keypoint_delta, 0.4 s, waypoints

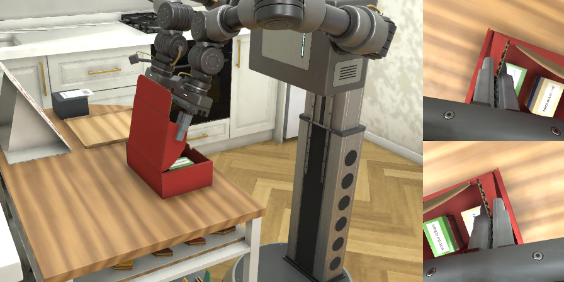R -186 490 1309, -36 91 -19, -42 3 91, 2. L -79 489 1134, -33 91 -23, -62 -2 78, 2. Base. Camera 657, 1 41 91, 100 -1 0

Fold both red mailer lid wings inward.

R543537531453465473454465464 L546537525455466469448466475
